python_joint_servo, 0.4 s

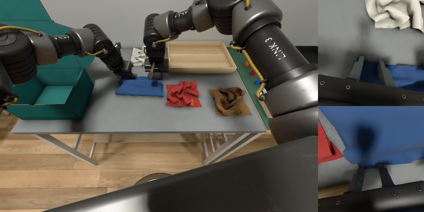R joints 105 6 -129 78 -57 8 0, 647 -138 16, 23 -7 -97, 29 96 0, 34. L joints 96 2 -117 64 -46 2 -54, 708 16 17, 39 -23 -89, -50 -86 0, 34. Torso joints 629. Base. Head -14 55. Camera 119 -17 514, 56 -14 -82, -24 -97 0
right.servo_j([1.840, 0.111, -2.244, 1.361, -0.986, 0.143, 0.001])
right.gripper.move(0.034)
left.servo_j([1.681, 0.043, -2.034, 1.112, -0.809, 0.028, -0.936])
left.gripper.move(0.034)
torso.move(0.629)
base.move(0.000, 0.000, 0.000)
head.move(-0.243, 0.961)

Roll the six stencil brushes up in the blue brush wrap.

right.servo_j([1.836, 0.108, -2.244, 1.357, -0.985, 0.142, 0.001])
right.gripper.move(0.029)
left.servo_j([1.679, 0.038, -2.033, 1.108, -0.810, 0.027, -0.935])
left.gripper.move(0.031)
